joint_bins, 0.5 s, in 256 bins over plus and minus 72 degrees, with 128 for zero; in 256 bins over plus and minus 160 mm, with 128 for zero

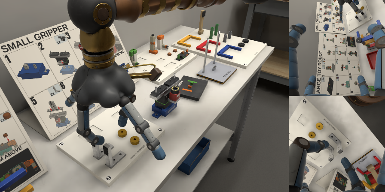R joints 9 81 -89 88 81 -91 -15, 652 125 979, -1 0 -100, -5 100 0, 53, tips 0 -42 179, 146 0 157, 0 30 179, -146 0 158. L joints 80 55 -50 99 102 -89 33, 659 499 1186, 51 -70 -50, -86 -48 -19, 195, tips 0 110 179, 110 0 179, 0 -110 179, -110 0 179. Torso joints 355. Camera 296 391 1387, 55 -60 -58, -75 -67 -1

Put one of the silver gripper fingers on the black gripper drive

125 126 127 125 126 129 128 31 128 136 127 127 128 129 128 121 126 129 128 128 128 128 128 128 128 128 128 255 128 128 128 128 128 128 128 128 128 128 128 128 128
